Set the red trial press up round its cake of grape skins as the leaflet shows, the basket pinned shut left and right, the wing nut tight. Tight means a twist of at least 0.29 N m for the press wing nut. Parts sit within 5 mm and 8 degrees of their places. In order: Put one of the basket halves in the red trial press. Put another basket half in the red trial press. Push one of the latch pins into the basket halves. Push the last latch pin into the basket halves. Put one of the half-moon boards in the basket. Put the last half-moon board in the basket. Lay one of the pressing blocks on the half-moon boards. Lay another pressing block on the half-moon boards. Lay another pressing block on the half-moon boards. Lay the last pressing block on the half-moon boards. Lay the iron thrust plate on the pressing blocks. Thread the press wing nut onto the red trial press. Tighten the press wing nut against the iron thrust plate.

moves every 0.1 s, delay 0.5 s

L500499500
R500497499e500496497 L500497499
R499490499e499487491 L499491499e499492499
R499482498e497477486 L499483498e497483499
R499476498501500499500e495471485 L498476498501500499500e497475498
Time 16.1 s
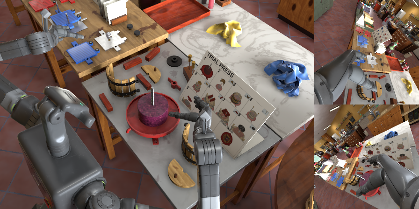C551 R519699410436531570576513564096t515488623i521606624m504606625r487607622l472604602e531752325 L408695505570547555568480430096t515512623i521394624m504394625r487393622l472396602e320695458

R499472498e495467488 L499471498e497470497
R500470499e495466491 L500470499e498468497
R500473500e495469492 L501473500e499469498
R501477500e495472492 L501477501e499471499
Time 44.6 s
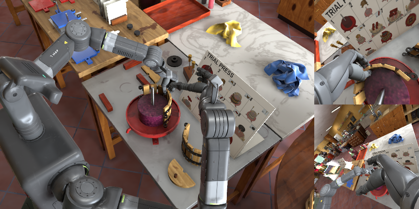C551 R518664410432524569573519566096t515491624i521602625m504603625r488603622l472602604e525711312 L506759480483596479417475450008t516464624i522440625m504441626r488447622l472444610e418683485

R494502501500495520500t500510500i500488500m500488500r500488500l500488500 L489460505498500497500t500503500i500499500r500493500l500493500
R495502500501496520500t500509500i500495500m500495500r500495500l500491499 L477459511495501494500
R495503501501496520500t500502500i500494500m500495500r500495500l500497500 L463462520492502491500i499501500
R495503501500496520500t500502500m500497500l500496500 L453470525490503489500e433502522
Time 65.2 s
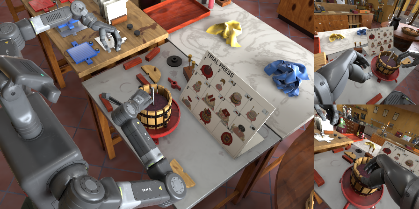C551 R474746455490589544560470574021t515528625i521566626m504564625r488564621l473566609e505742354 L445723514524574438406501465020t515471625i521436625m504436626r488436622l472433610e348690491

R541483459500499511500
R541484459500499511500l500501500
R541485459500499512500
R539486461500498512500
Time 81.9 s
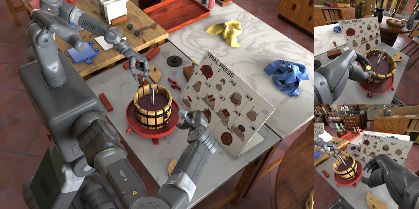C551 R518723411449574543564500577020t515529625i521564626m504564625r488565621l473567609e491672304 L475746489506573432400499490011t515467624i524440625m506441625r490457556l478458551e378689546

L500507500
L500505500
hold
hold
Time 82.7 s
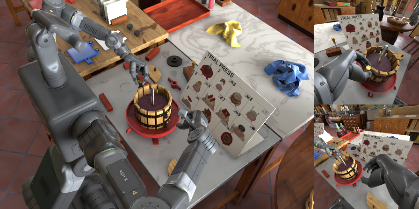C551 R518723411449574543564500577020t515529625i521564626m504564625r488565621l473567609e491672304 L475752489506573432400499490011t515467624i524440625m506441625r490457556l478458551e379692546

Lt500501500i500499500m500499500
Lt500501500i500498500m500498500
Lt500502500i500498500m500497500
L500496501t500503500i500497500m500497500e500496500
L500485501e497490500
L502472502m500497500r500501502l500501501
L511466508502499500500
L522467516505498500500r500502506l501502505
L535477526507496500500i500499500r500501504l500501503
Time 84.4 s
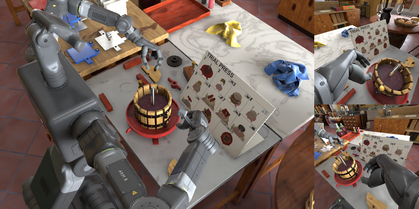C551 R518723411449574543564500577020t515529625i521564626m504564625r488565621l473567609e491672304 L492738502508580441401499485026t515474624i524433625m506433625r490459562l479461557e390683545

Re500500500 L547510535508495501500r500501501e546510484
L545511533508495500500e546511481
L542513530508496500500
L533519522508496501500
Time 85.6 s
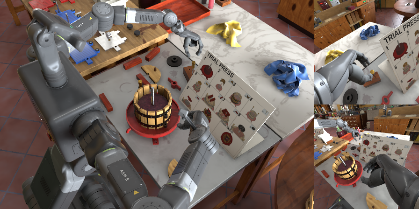C551 R518723411448574543564500577020t515529625i521564626m504564625r488565621l473567609e491672304 L540751535511593466404501471031t515476624i524430625m507430625r490460566l479461559e436693530

hold
L498498500
L497498500
hold
hold
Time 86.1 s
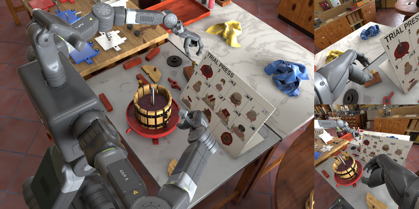C551 R518723411448574543564500577020t515529625i521564626m504564625r488565621l473567609e491672304 L540751536512594467404502471031t515476624i524430625m507430625r490460566l479461559e436693530

hold
L500509498
L500518497500499499500
L500525496
L500523497
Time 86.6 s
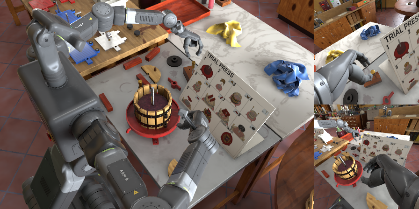C551 R518723411448574543564500577020t515529625i521564626m504564625r488565621l473567609e491672304 L540751536512594467404502471031t515476624i524430625m507430625r490460566l479461559e435693530

L500519497
L500514497t500497500i500502500m500503500
L500507498t500495500i500504500m500505500
L499504499i500504500m500505500
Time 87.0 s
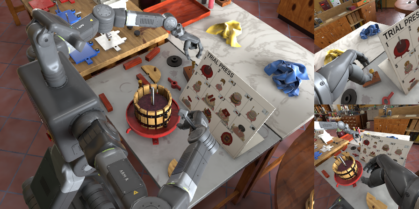C551 R518723411448574543564500577020t515529625i521564626m504564625r488565621l473567609e491672304 L541755535513594467405503470031t515476624i524430625m507430625r490460566l479461559e436695530

Lt500496500i500504500m500505500
Lt500496500i500504500m500505500
Lt500496500i500504500m500505500
Lt500496500i500504500m500505500
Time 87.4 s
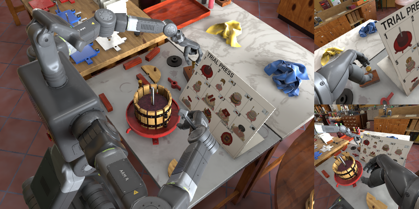C551 R518723411448574543564500577020t515529625i521564626m504564625r488565621l473567609e491672304 L541763533513594467405503470028t515475624i524432625m507432625r490460566l479461559e437700529

Lt500496500i500504500m500506500
Lt500499500i500501500m500501500
Lt501494498i499502499m500502498r500500499l500499499
Lt501489496i499504498m499504497r500500497l500500498
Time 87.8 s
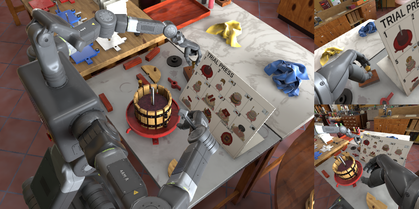C551 R518723411448574543564500577020t515529625i521564626m504564625r488565621l473567609e491672304 L541764533513594467405503470017t515469624i524437625m507439625r490460566l479461559e437701529

L499498500t501487496i499506498m499505497l501500497
L499496500r500500497l501500497
L499494500i499507498m500505498r500500497
L498491500r500500497l500500498
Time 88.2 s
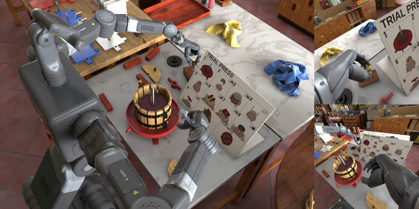C551 R518723411448574543564500577020t515529625i521564626m504564625r488565621l473567609e491672304 L541764533513594467405503470013t515469625i524439626m507442626r490460566l479461559e437700529

L498488501r500500497l500500498e499489502
L498485501
L498481501r500499497l500499498
L498477500
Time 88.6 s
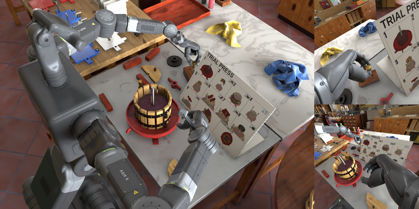C551 R518723411448574543564500577020t515529625i521564626m504564625r488565621l473567609e491672304 L541763533513594467405503470010t515466624i524439625m506442625r491460562l479461556e437700529

L498475501
L498477500r499499499l500499499
L498484500
hold
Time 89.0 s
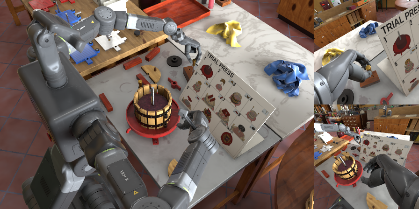C551 R518723411448574543564500577020t515529625i521564626m504564625r488565621l473567609e491672304 L541759533513594467405503470010t515466624i524439625m506443625r491460559l479461554e436697529

Li498507498r500499499l500499499
hold
hold
L497485497
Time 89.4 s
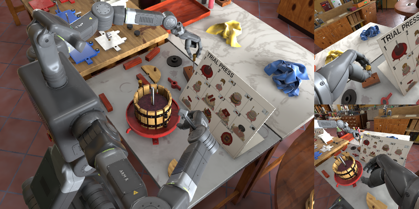C551 R518723411448574543564500577020t515529625i521564626m504564625r488565621l473567609e491672304 L541750533513594467405503470010t515466624i524439625m506443625r490459557l479459552e435692530

L496471493
Re500499500 L493457486500501500500e491469504
L489454479499502501500e488466503
L486452472499503500500e486464503
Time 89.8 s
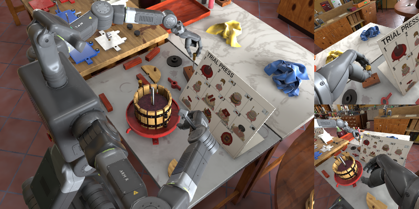C551 R518723411448574543564500577020t515529625i521564626m504564625r488565621l473567609e491672304 L541750533513594468405503470010t515466624i523439625m506443625r490458556l478458551e435691531

L484453467499503500500
L482456463499503501500
L481459460499503501500m500503499r500499500
L480464457499503501500e487467495
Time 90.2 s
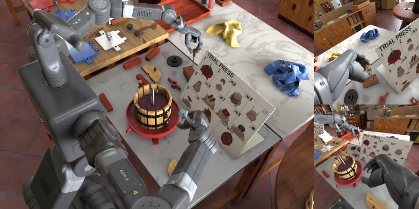C551 R518723411448574543564500577020t515529625i521564626m504564625r488565621l473567609e491672304 L539739530513594467404503470010t515466624i523439625m506443625r490458556l478458551e433685532

L479467454499503500500
L478471451499504500500
L477476450499504501500
L477480448499504501500e492473489
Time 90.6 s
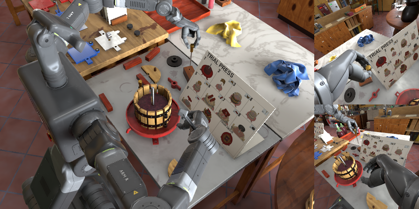C551 R518723411448574543564500577020t515529625i521564626m504564625r488565621l473567609e491672305 L533721516511593466403502474010t515466624i523439625m506443625r490458556l478458551e427671532

L476484447499503501500
L476490447500504501500
L476495446500504501500
L476500446499504501500e501477481
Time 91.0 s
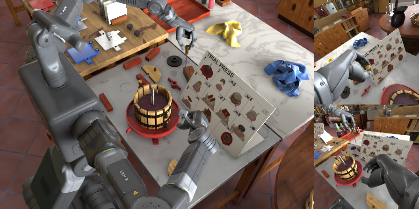C551 R518723411448574543564500577020t515529625i521564626m504564625r488565621l473567609e491672305 L525709498509593465402502478010t515466624i523439625m506442625r490457556l478458551e421659530

L476505446499504501500
L477514450499504501500
L479522454499504500500
L484532467499503500500e515487476
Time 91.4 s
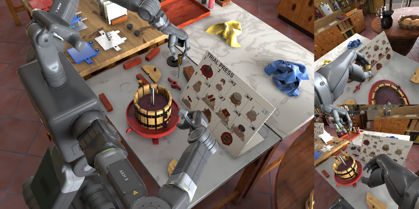C551 R518723411448574543564500577020t515529625i521564626m504564625r488565621l473567609e491672305 L516704477507593464402500483010t515466624i523439625m506442625r490457556l478458551e419649526

L490538480
L495537492
L498532498
L499519501e511514506
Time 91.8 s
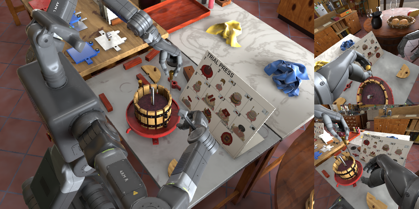C551 R518723411448574543564500577020t515529625i521564626m504564625r488565621l473567609e491672305 L507708456504593463401499488010t515466624i523439625m506442625r490457556l478458551e420640518

Le505509505
hold
Lt500489497i499508497
hold
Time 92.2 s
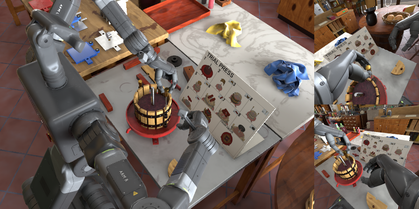C551 R518723411448574543564500577020t515529625i521564626m504564625r488565621l473567609e491672305 L504722448503593463401499490010t515466624i523439625m506442625r490457556l478458551e426638510

hold
hold
hold
hold
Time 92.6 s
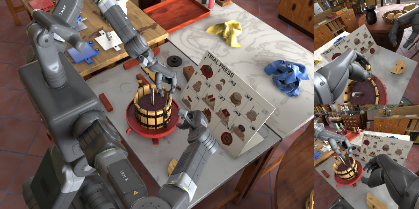C551 R518723411448574543564500577020t515529625i521564626m504564625r488565621l473567609e491672305 L504725449503593463401499490010t515466624i523439625m506442625r490457556l478458551e429641512

hold
L500500502
hold
hold
hold
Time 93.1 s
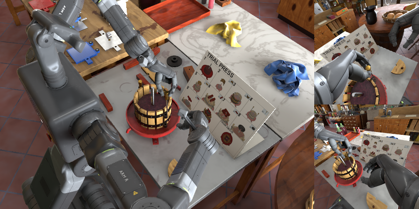C551 R518723411448574543564500577020t515529625i521564626m504564625r488565621l473567609e491672305 L504725449503593463401499490010t513467624i524440625m506442625r490457556l478458551e429641512

L500500501501500503500t503488496e503499496
L499500500501500506500
L499500499501501505500
hold
hold
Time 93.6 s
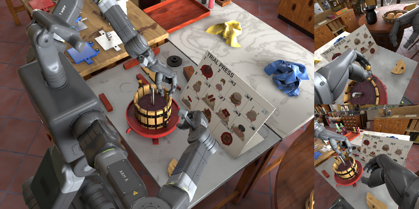C551 R518723411448574543564500577020t515529625i521564626m504564625r488565621l473567609e491672305 L504725449503593463401499490010t513467624i524440625m506442625r490457556l478458551e429641512

hold
hold
L499500501500500499500e501502501
L498501501501500498500e501505504
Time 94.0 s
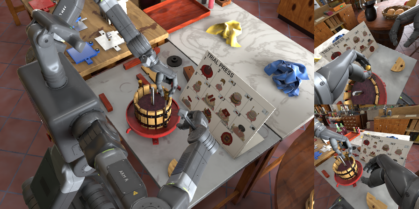C551 R518723411448574543564500577020t515529625i521564626m504564625r488565621l473567609e491672305 L504726448498593464401494490010t514466624i524439625m506442625r490457556l478458551e430641511

L498503501e503508506
L499505501e504510507
L500506502
L500506501
L500504501
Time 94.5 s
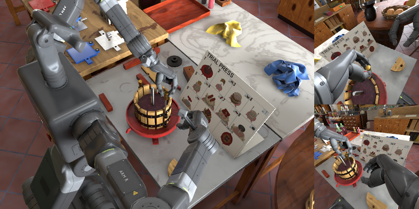C551 R518723411448574543564500577020t515529625i521564626m504564625r488565621l473567609e491672305 L504726449498593464401494490010t514466624i524439625m506442625r490457556l478458551e430641511

L499504501
L499504502
L499505501
L499505501
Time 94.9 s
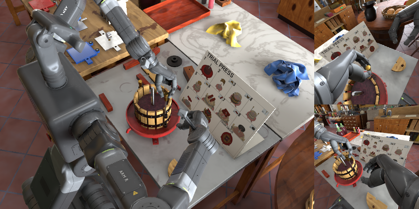C551 R518723411449574543564500577020t515529625i521564626m504564625r488565621l473567609e491672305 L504728449499594465401496490010t514466624i524439625m506442625r490457556l478458551e431644514

L499505501
hold
hold
hold
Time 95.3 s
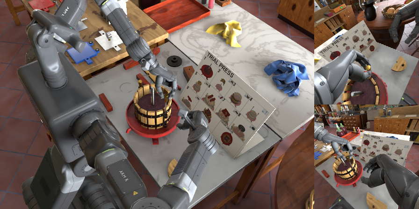C551 R518723411448574543564500577020t515529625i521564626m504564625r488565621l473567609e491672305 L504730449499594465401496490010t514466624i524439625m506442625r490457556l478458551e432646514

hold
hold
L499502500500500499500
L499505499
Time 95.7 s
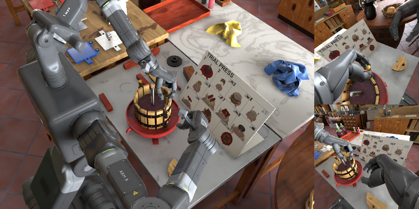C551 R518723411448574543564500577020t515529625i521564626m504564625r488565621l473567609e491672305 L504732449499594465401496490010t514466624i524439625m506442625r490457556l478458551e433647515

L499512499
L500518500
L500522501e512517502
L500522501
L499519501
L499515501
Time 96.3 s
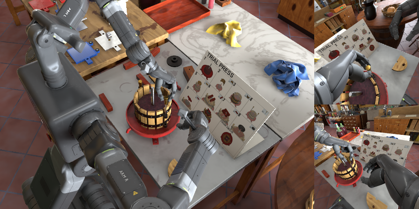C551 R518723411448574543564500577020t515529625i521564626m504564625r488565621l473567609e491672305 L504733449500594465401497490010t514466624i524439625m506442625r490457556l478458551e433648515

L499511501
L499508500
L499508500
L499508501e504513503
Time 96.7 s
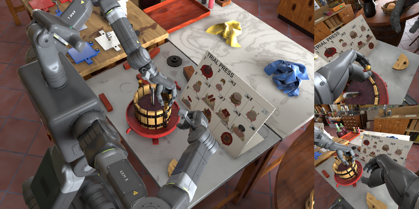C551 R518723411449574543564500577020t515529625i521564626m504564625r488565621l473567609e491672305 L504742448500594465401496491010t514466624i524439625m506442625r490457556l478458551e437654516

L499509501e503517506
L499509501e503518506
L500508501t503489496i498508497m500503499
L500507501
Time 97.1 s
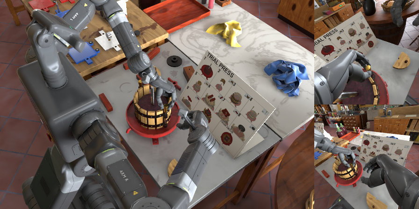C551 R518723411448574543564500577020t515529625i521564626m504564625r488565621l473567609e491672305 L504746448500594465401496490010t514466624i524439625m506442625r490457556l478458551e439660518

hold
hold
hold
hold
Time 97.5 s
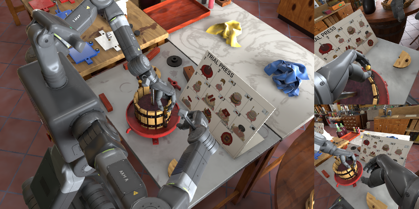C551 R518723411448574543564500577020t515529625i521564626m504564625r488565621l473567609e491672305 L504750448500594465401496490010t514466624i524439625m506442625r490457556l478458551e440665520

hold
Rt500499500i500502500m500501500
Rt499490502i500512502m500507502r500495498l500499500
Rt499476502i501527502m501521503r501482485l503487495
Rt500466499i502531499m502531501r502475465l506474479
Rt501470496i502527496m502531498r502481456l506474461
Rt501481496m502522497r501496467l502487459
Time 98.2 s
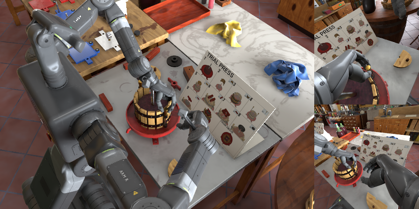C551 R518723411448574543564500577020t515529625i521564626m504564625r488565621l473567609e491672305 L504752448500594465401497490010t515467624i523439625m506443625r490457556l478458551e441668521

Rm501511498r500502481
Rr500502493l500501493
Rt500499500r500501497l500500498
R499501500499497498500t500512502i500491501m500494500r500500498l500501498 Lt501494499i499504499m500501500
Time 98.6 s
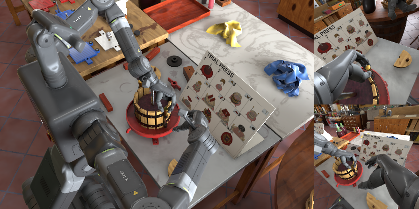C551 R518723411448574543564500577077t515501626i523595627m505590628r489541594l478545594e491672305 L504752448500594465401497490010t515467624i523439625m506443625r490457556l478458551e441668521

R499503498497491495500t500518502i500485501m500488500l500501498 Lt499500500i500501500m500501500
R498508496495486492500i500486500m500488500 Lt500501500i500499500m500499500
R497513494494484491500t500511500i500489500m500488500 Lt500501500i500498500m500498500
R497518493494484490500t500511499i500488500m500488500 Lt501502500i500498500m500497500
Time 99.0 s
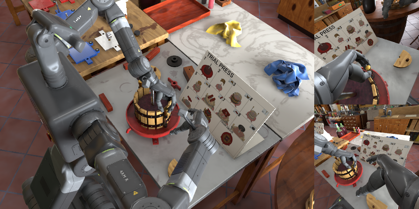C551 R518723411448574543564500577096t515488623i524605624m507606625r490540568l479538562e491672305 L504752448500594465401497490010t515467624i523439625m506443625r490457556l478458551e441668521

R496520493495485490500t500513500i500487500m500488500 Li500498500m500497500
R496521493495484490500t500512500i500488500m500488500 L499492501
R495522492496484490500t500510500i500488500m500488500 L499480501i500501500m500497500r500501501l500501501
R496523492497484490500t500509500i500495500m500488500 L495469504t500501500i501500500m500496500r500502504
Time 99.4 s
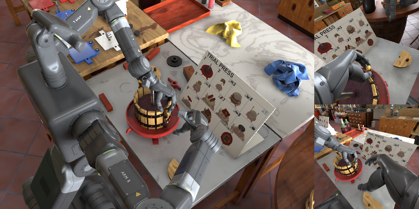C551 R518725409449580533554500584072t515505625i524590625m506594625r490540566l479539560e493674305 L504752448500594465401497490013t514469624i523438625m506442625r490457556l478458551e441668521

R495524491497485489500t500502500i500495500m500495500 L489463511498501499500i500499500l501502505
R495525491497484489500t500503500m500495500 L479465522496503499500r500501507l500501503e461472514
R495524491498484489500t500502499m500498499 L471472533494504499500t500501500l501502504e450477521
R495525491499484489500t500510498i499495499m500495499r500500498l500500498 L465481539493505499500r500500504l501502503e444484523
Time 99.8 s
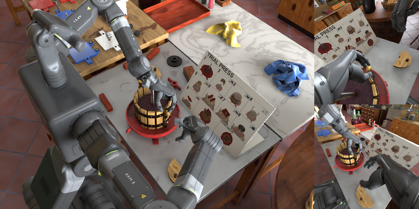C551 R517734405455588517535500594042t515519625i524574625m506578625r490540566l479539560e497680306 L504750448500594465401496490018t515470624i523436625m506439625r490457556l478458551e440667521

R495525491500485488500t500501500i500499500m500499500r500499500l501500500 L463485542493505499500r500500502l501501503e438499529
R495526491500485489500t500505499i500497499m500497499r500500499l500500499 L463488542493505500500e434520534
R496526490500484489500t500496501i501502501m500501501r500500501l500500501 L463489542494505500500e429540537
R496526491501484489500 L462491542494505500500r500500501l500499501
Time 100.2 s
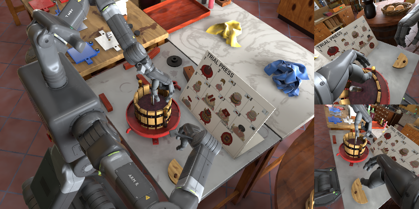C551 R516744401466594505514500599028t515525625i524568625m506569625r490540566l479539560e498683307 L499737454500593462400497493021t515471624i523435625m506435625r490460563l478460555e431657523

R496526490502484489500 L461492543494505500500
R496527490502484489500i500501500 L461492543493505500500
R496527490503485489500 L462493542494505501500l500500501
R497529492503486490500 L462493543494505501500
